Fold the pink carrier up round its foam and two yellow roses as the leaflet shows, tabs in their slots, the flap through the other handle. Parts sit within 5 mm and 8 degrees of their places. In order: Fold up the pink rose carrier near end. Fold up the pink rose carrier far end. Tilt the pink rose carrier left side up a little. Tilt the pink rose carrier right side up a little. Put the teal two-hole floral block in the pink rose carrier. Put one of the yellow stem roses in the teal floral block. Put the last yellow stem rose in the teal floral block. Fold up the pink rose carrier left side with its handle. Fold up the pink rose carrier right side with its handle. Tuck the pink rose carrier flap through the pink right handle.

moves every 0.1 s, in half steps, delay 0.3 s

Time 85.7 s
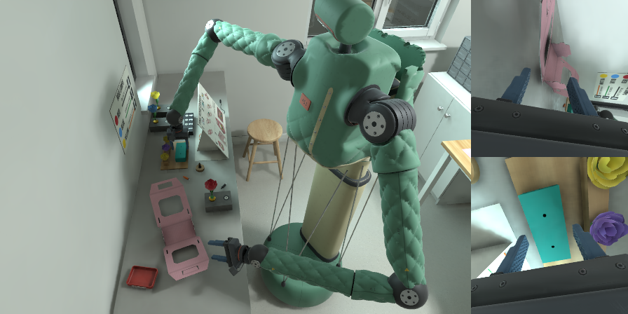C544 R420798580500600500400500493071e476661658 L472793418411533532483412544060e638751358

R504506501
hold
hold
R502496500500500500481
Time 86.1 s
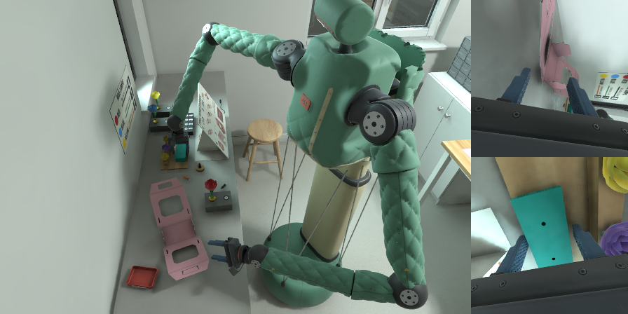C544 R420806580500600500400500493071e473664655 L472793418411533532483412544060e638751358

hold
hold
hold
hold
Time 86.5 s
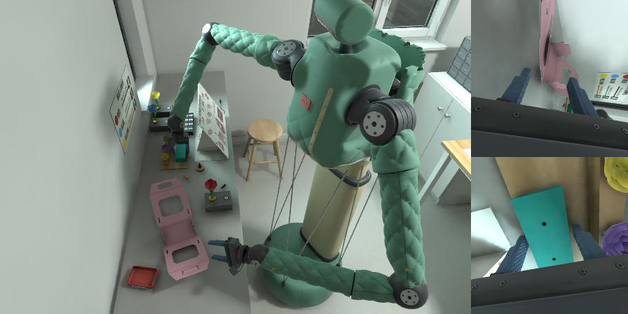C544 R420806580500600500400500493071e473664655 L472793418411533532483412544060e638751358

hold
R504496499500500502495
hold
hold
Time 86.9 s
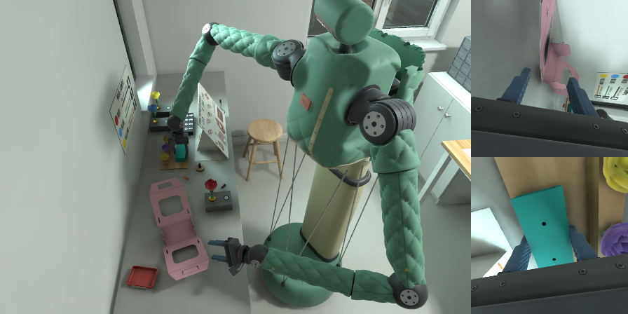C544 R420806580500600500400501493057e473664655 L472793418411533532483412544060e638751358

hold
R502464500
R502428500
R504404501
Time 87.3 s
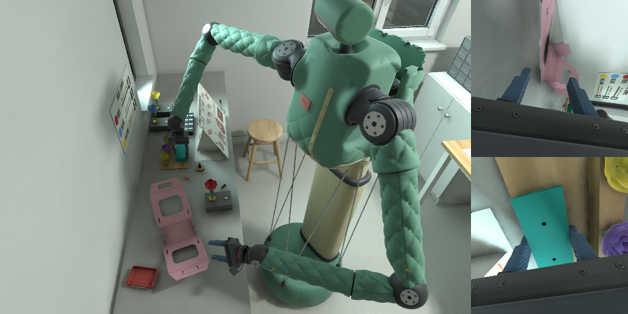C544 R420806580500600500400500493057e473664655 L472793418411533532483412544060e638751358

R505398497
R503398482500504498500
R505404466500508498500
R506430438500516500500
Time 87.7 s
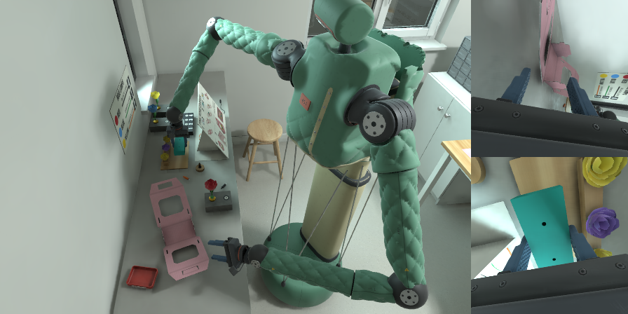C544 R420790580499600500400499493057e479659660 L472793418411533532483412544060e638751358

R510458414500524500500
R512478401500528500500
R512490397500528500500
R513496395500528500500e431524440
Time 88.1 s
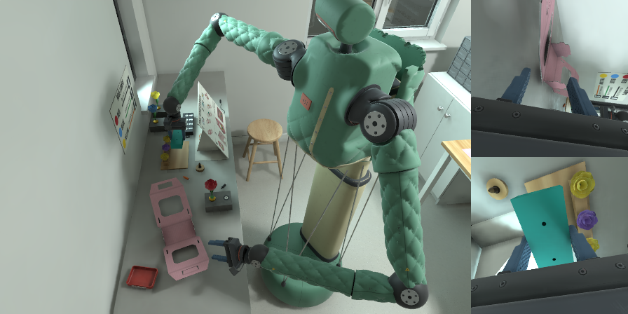C544 R421773570500600500400500502057e482655663 L472793418411533532483412544060e638751358

R514496397500528500500e430528432
R513494395500528500500e432530430
R516498399500528500500e436532429
R513496395500530500500e435532423
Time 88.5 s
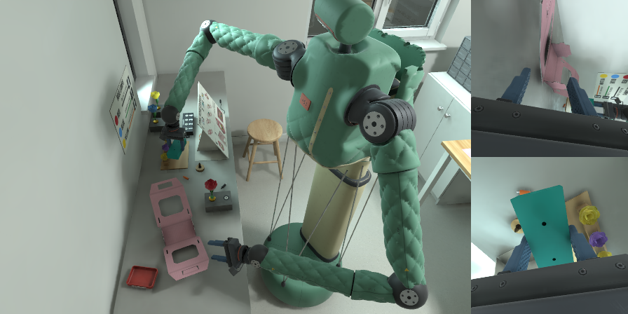C544 R422772548500600500403500524057e470660653 L472793418411533532483412544060e638751358

R512498397500530500500e440534422
R512498397500528500500e442530420
R514498399500528502500e446532417
R514496397498528502500e449530413
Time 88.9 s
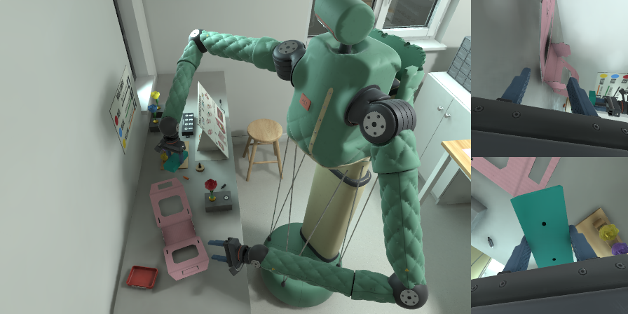C544 R425771525501600501411500545057e457666639 L472793418411533532483412544060e638751359

R514496399498528500500e452528409
R513496395500528500500
R512496397500528500500
R514496397500528500500
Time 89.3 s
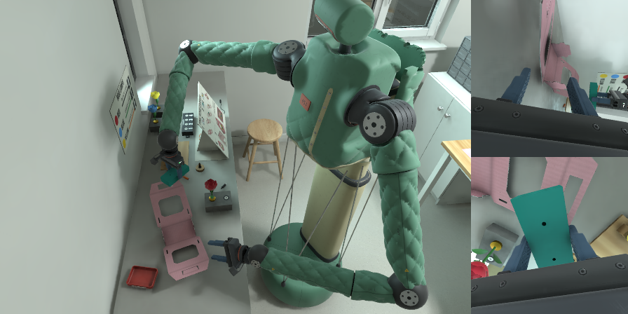C544 R427772502500600500422500563057e445672622 L472793418411533532483412544060e638751359

R512496399500528502500e467528400
R512496399500528502500e470524398
R514498397498530500500e474526395
R514504397498528500500
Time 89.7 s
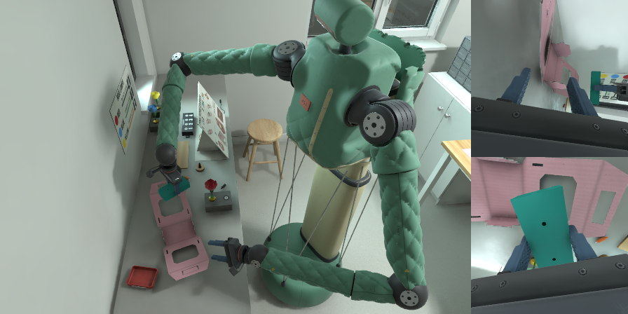C544 R429772480501600501438500578057e437679602 L472793418411533532483412544060e638751359

R511512407500526502500
R509538433500518502500
R506564462500510500500
R504572486498504500500e508538465
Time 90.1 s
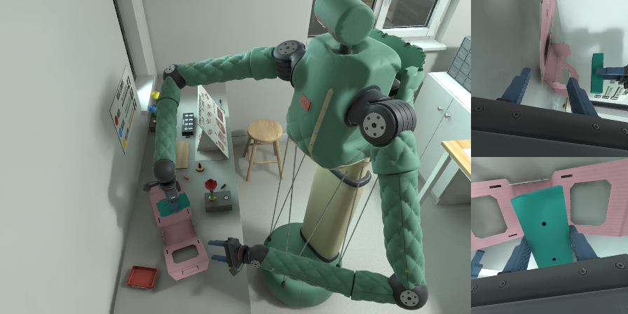C544 R431773457501600500456500590057e431684582 L472793418411533532483412544060e638751359

R502566498
R501536504
R503512505
hold
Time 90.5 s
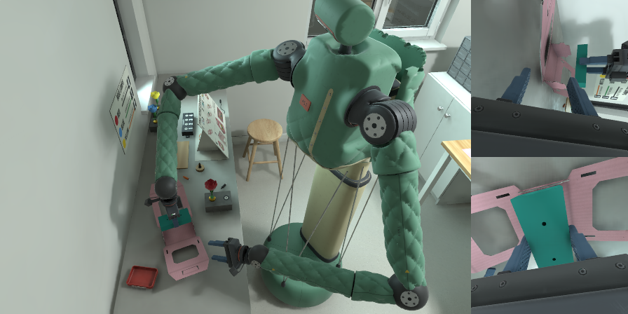C544 R432786449501600500463500593057e431692570 L472793418411533532483412544060e638751359

hold
hold
hold
R500498502
R498498502
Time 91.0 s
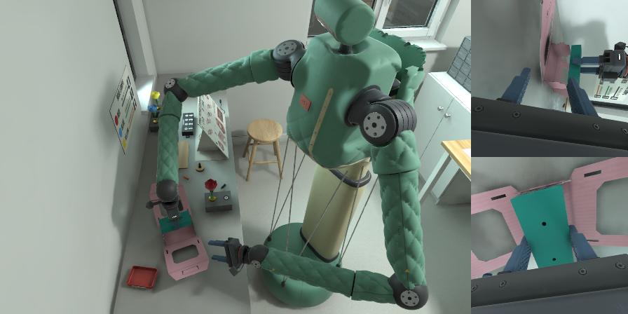C544 R432790449501600500463500593057e432695570 L472793418411533532483412544060e638751359

hold
R502496502
hold
hold
R505516505502502502500
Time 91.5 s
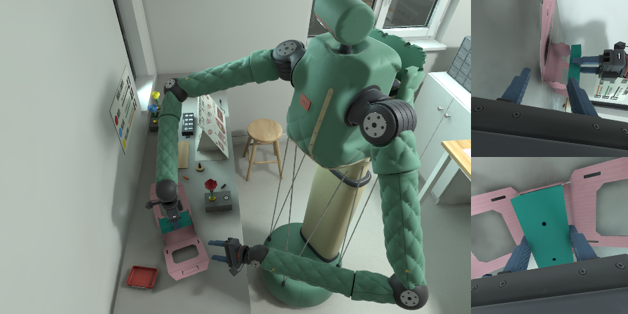C544 R431790450501600500463500593057e432695570 L472793418411533532483412544060e638751359

R507534507502504502500
R505544505
R504548503
R504544501e505522481
R502538500e505520481
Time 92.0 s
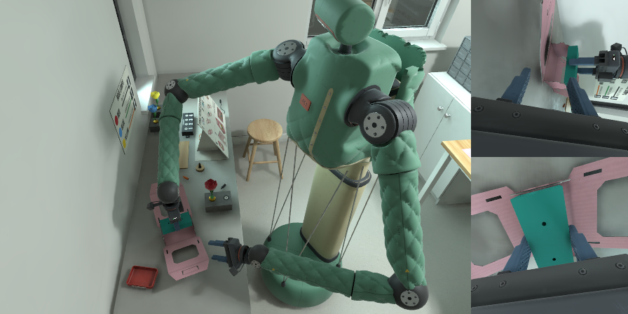C544 R432794450500600501464499593057e433696569 L472793418411533532483412544060e638751359

R502530500e505518483
R502522502
R502508502
R502500502
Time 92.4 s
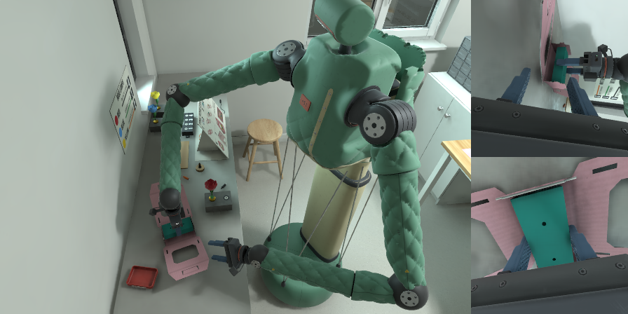C544 R432804450500600501465499594057e434701567 L472793418411533532483412544060e638751359

hold
hold
R502498500500500500511
hold
hold
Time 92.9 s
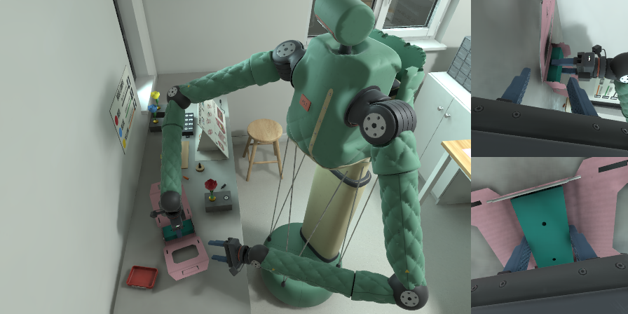C544 R432807451500600501465499594057e435703567 L472793418411533532483412544060e638751359

hold
hold
L502498502
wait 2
R500470502500500500497
R500440502
R502418502e487464506
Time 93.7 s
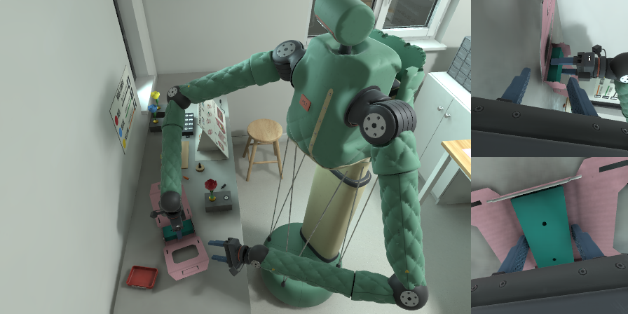C544 R432807450500600501465499594068e435703567 L472793418411533532483412544060e638751359

R504410503e487460508
R498404512e487458516
R495408530500502500500e491458531
R487430557500504502500e499464557
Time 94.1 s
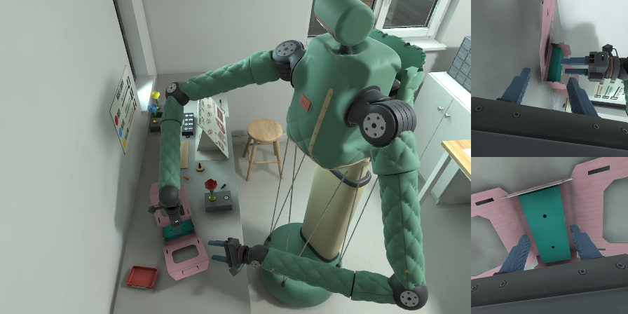C544 R432797451500600500465500594065e433698569 L472793418411533532483412544060e638751359

R480458586499504504500e508472576
R478484600499506504500e515480585
R477494606499506504500e521482586
R478498602499506504500e523482583
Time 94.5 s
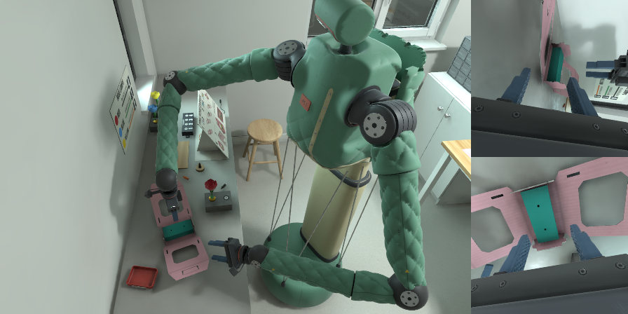C544 R430778457499600500466499594065e432688579 L472793418411533532483412544060e638751359

R475498603499506504500e527480583
R478498598499506504500e529482575
R478496600499506504500e532478578
R478498600499506504500e535480574
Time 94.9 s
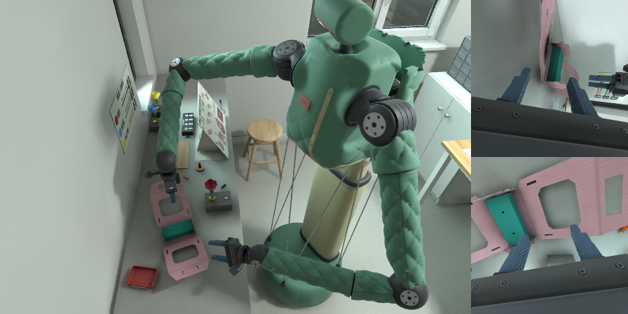C544 R425776480495600499470499595065e436682600 L472793418411533532483412544060e638751359

R478498600499506504500e537478573
R480496600499506504500e538476567
R478496602499506504500e540476565
R478498602501506504500e541474563
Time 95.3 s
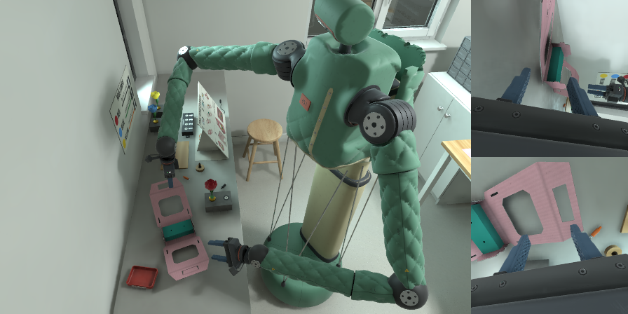C544 R420777502492600499475499597065e445677619 L472793418411533532483412544060e638751359

R478498600499506504500
R478496602499506504500
R478496602499506504500
R478496600499506504500
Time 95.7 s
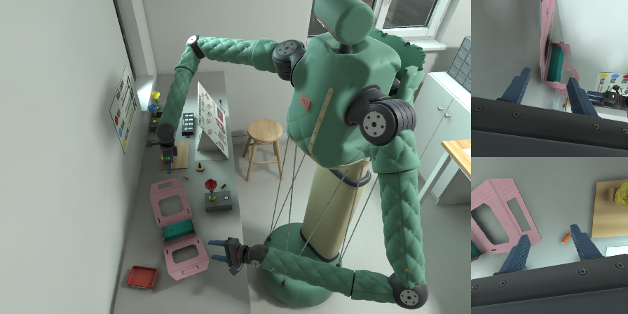C544 R415777524490599499479499598065e455671636 L472793418411533532483412544060e638751359

R478496600499506504500
R478496602499506506500
R478496600499506506500
R478496600501506504500
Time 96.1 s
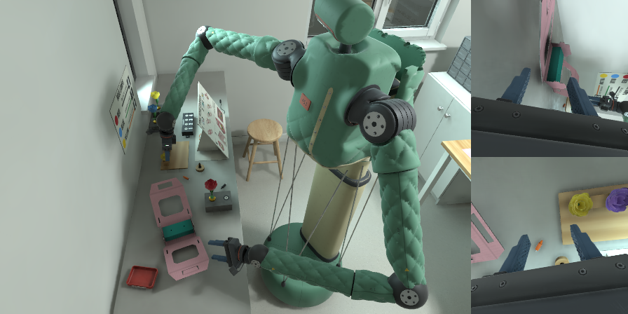C544 R410777547487599498483499599065e466665649 L472793418411533532483412544060e638751359

R478496602501506504500
R480496600499506504500
R478498602499506504500
R479510592499506504500
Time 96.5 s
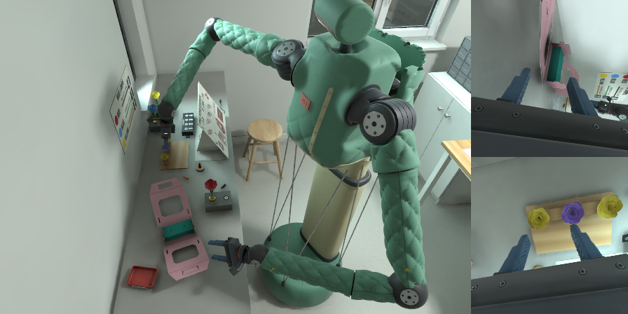C544 R404777569483599499488499599065e477658659 L472793418411533532483412544060e638751359

R483524580499506504500
R492544547
R499556516
R502538500
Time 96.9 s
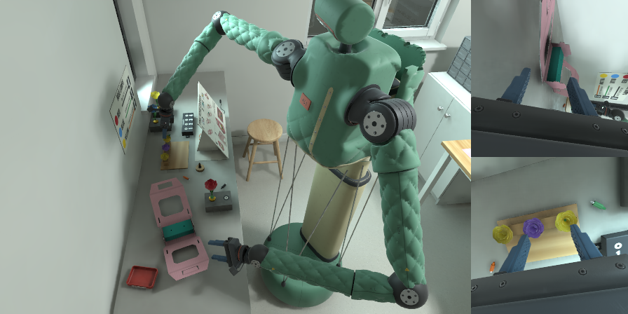C544 R399778591481598499492500600065e485653665 L472793418411533532483412544060e638751358

hold
R504496499
hold
hold
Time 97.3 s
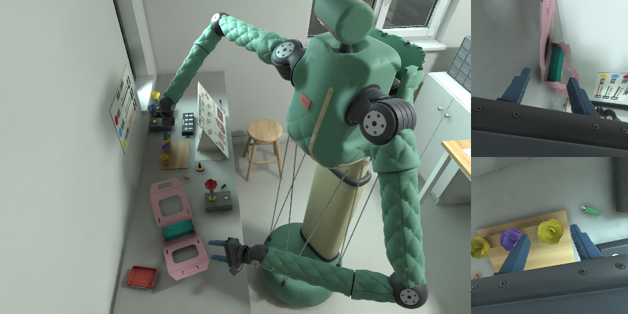C544 R397788598480598499494500600065e484655664 L472793418411533532483412544060e638751358

R502496500
hold
R502496498
hold
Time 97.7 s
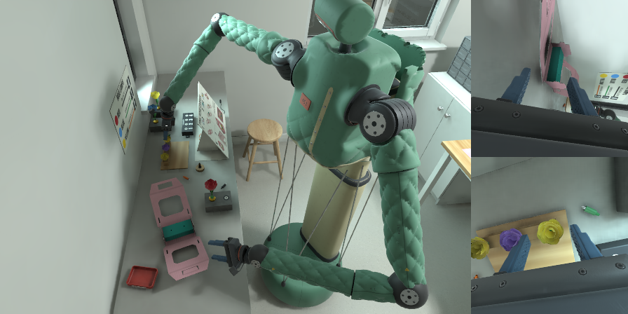C544 R398788598480598499494500600065e484655664 L472793418411533532483412544060e638751358

hold
R504496499
hold
R502508498500500502500
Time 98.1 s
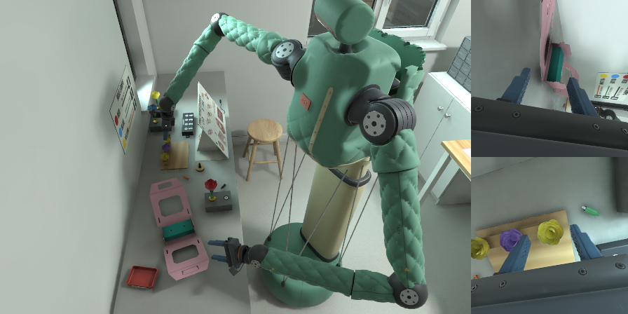C544 R398788598480598499494500600065e484655664 L472793418411533532483412544060e638751358

R500526500
R500540498
R502544498
R502534500
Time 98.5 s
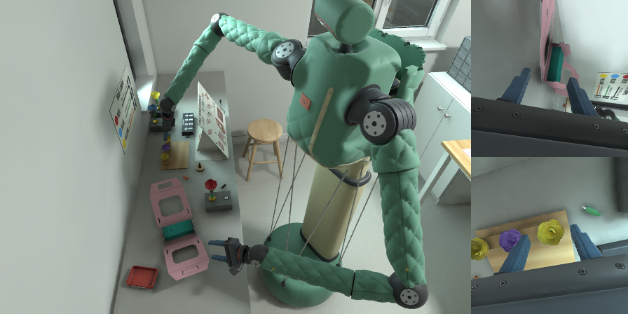C544 R398790597479598499494500600065e483655664 L472793418411533532483412544060e638751358

R504514499
R504498501
hold
hold
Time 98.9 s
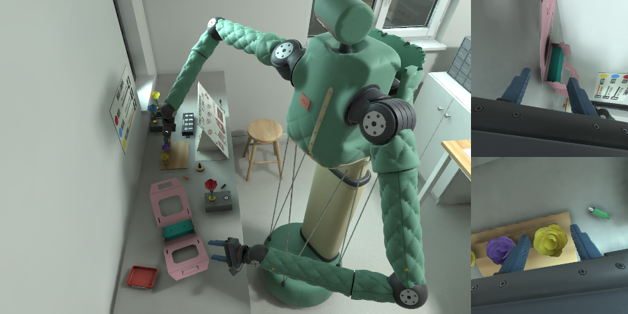C544 R397799597479598499494500600065e480660661 L472793418411533532483412544060e638751358

R502496500500498500478
hold
hold
R502496498
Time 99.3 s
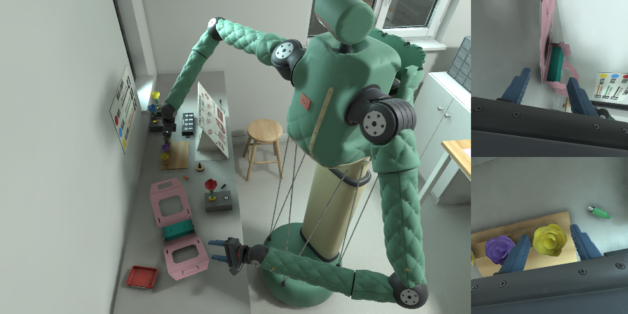C544 R398798597479598499494500600065e480660661 L472793418411533532483412544060e638751358

hold
R502496498500500502495
hold
hold
R504468501
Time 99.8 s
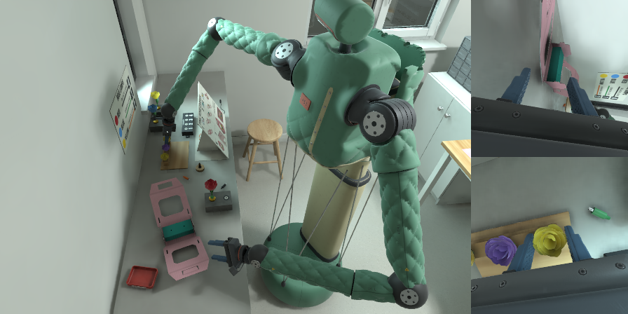C544 R397798597479598499493500600047e480660661 L472793418411533532483412544060e638751358

R502440500
R504422499
R505414497
R506406487
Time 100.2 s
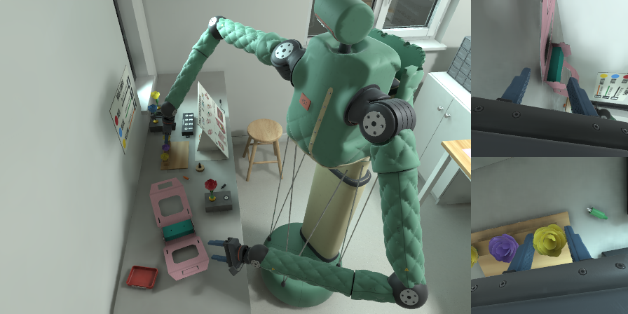C544 R397794598478598499493500600047e481658662 L472793418411533532483412544060e638751358

R506406473
R511434443500498498500
R518466412500494498500
R519488396500494500500
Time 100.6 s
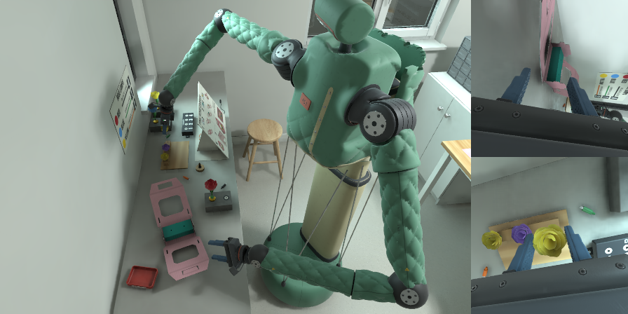C544 R398775596478598498493500600047e487651666 L472793418411533532483412544060e638751358

R521494392500494502500
R523496394500494500500
R525496395500494500500e442530456
R525496395500494500500e441526452
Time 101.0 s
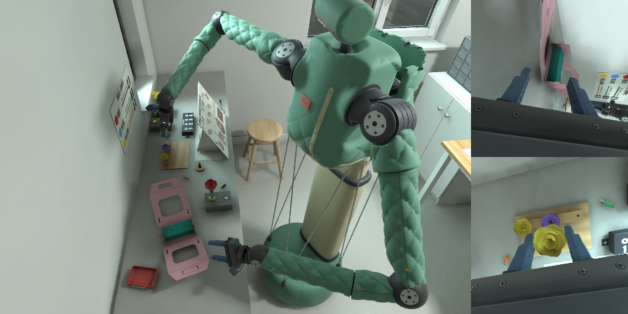C544 R401769576479598498490500599047e484653664 L472793418411533532483412544060e638751358

R524494386498492502500
R523498390500492500500
R523498396500494500500
R523498396500494500500
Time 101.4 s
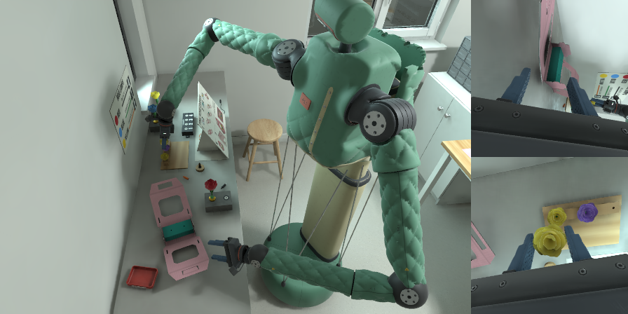C544 R405769553479598497485500599047e474659656 L472793418411533532483412544060e638751359

R523496392500494500500e438530429
R523496394500494502500
R521494394500494502500
R525498395500494500500
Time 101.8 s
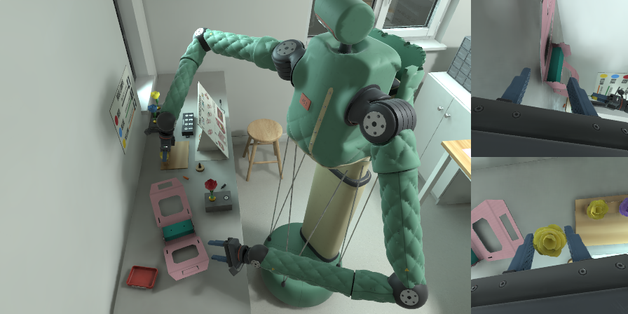C544 R410769530479598496480500598047e462667644 L472793418411533532483412544060e638751359

R523498396498494500500e449532415
R523496392498494500500e448526409
R523494394500494500500
R523496394500494502500
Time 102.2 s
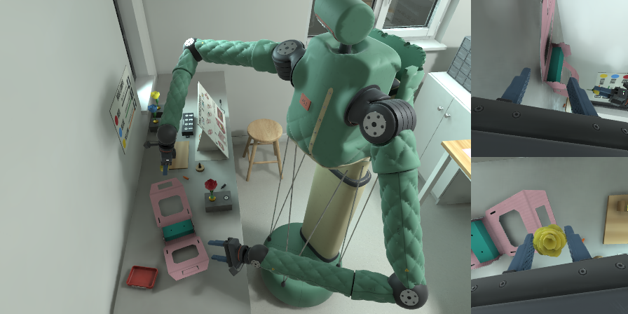C544 R414769507479598495475500597047e450673629 L472793418411533532483412544060e638751359

R523498394500494502500
R523496394500494500500e462524397
R523496396500492500500e466520395
R523496394500492502500e470520394
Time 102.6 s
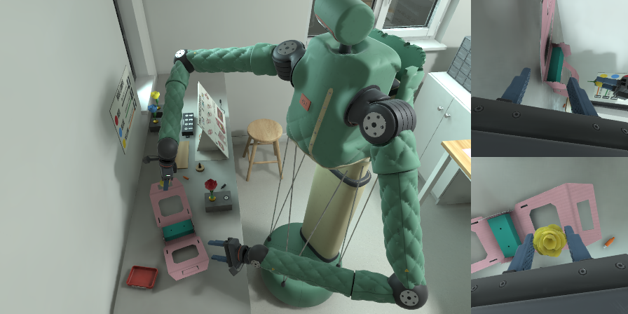C544 R418769483479598493471500596047e440679610 L472793418411533532483412544060e638751359

R523500396500494502500
R520520410500496500500
R515546431498496500500
R508566463
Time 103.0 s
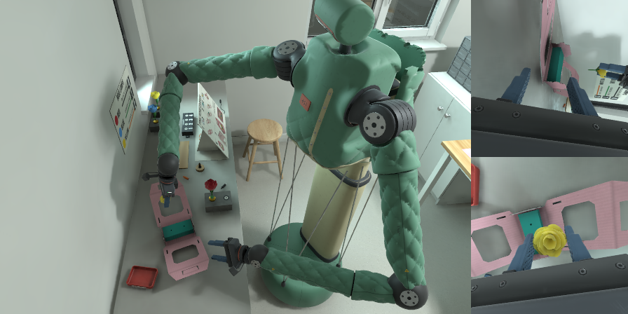C544 R422769460479598493466500594047e433683589 L472793418411533532483412544060e638751359

R506576491e507538467
R502566502
R501552504
R502528502
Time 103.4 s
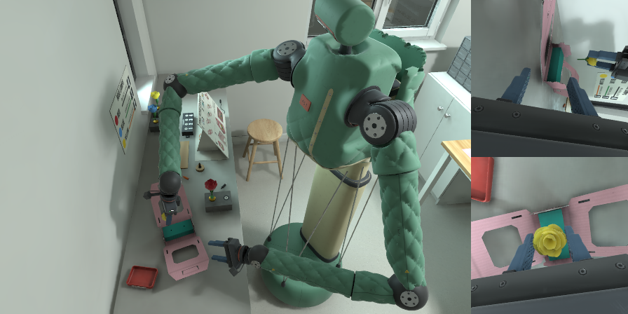C544 R425781447480598492464500593047e432691574 L472793418411533532483412544060e638751359

R502506500
hold
hold
hold
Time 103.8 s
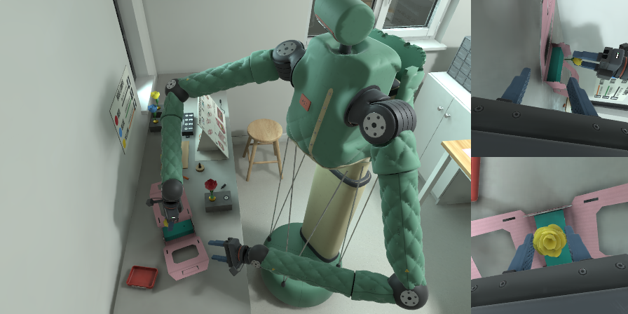C544 R424790447479597491464501593047e433696572 L472793418411533532483412544060e638751359

hold
R502498502
R501498504
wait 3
R502504500502500500500
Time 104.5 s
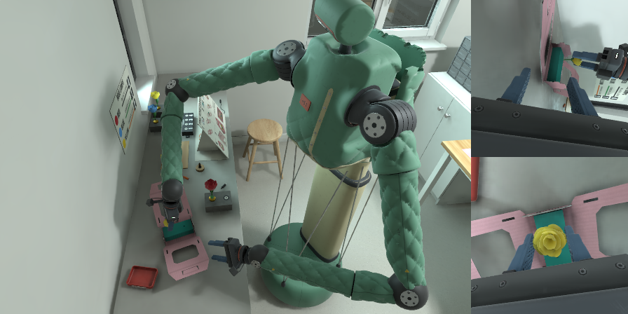C544 R424791447479597491464501593047e433696572 L472793418411533532483412544060e638751359

R504510501
R504514501
R502514502
hold
R502500502
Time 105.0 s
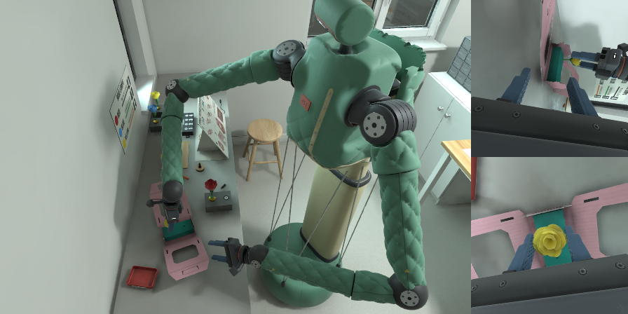C544 R425792447479598492464500593047e433697571 L472793418411533532483412544060e638751359

hold
hold
R502508500
R502520500
R502524502e501510482
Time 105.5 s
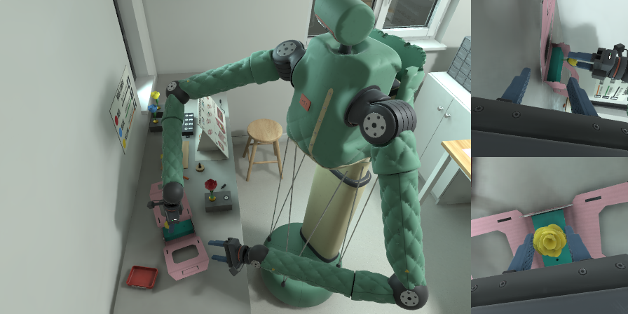C544 R425794447479598492464500593047e434698571 L472793418411533532483412544060e638751359

R500520502
R500510500
hold
hold
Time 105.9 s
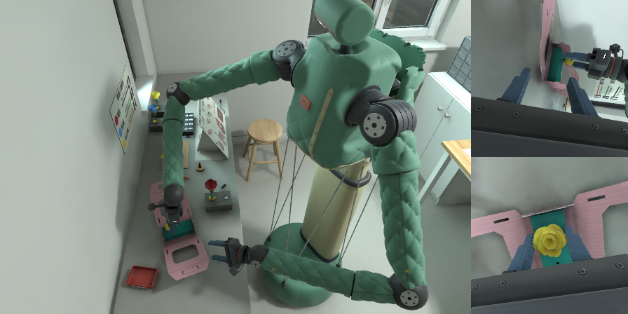C544 R425798447479598493464500593047e434700570 L472793418411533532483412544060e638751359

hold
R504498503500500498516
hold
hold
R502498500
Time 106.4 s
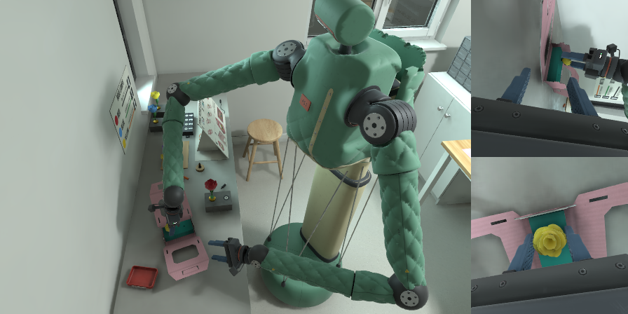C544 R424800447479598492464500593047e434700569 L472793418411533532483412544060e638751359

hold
hold
hold
R502470502
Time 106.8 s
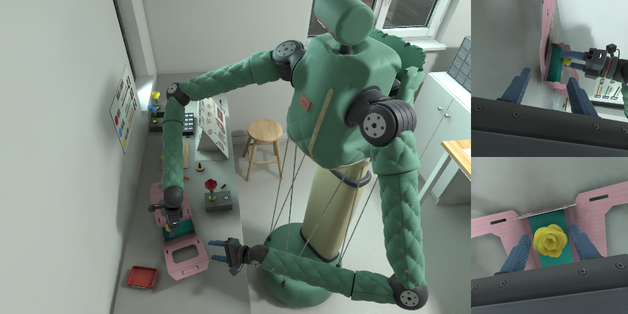C544 R425800447480598493464500593063e434700569 L472793418411533532483412544060e638751359

R500440502500500502503
R500416502
R501408508e486458510
R494418536500502498500
R485442569500506498500
